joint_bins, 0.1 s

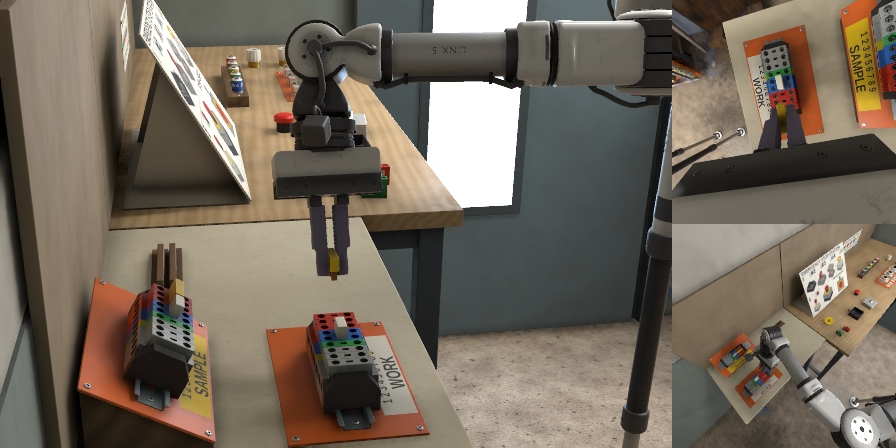R joints -72 102 94 82 102 94 -103, 736 396 109, -4 42 -91, 100 8 0, 9. Torso joints 685. Base. Camera 811 1336 539, -8 -92 -38, -100 8 1

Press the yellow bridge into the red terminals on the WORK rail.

128 127 128 126 127 128 130 1 128 128 128 128
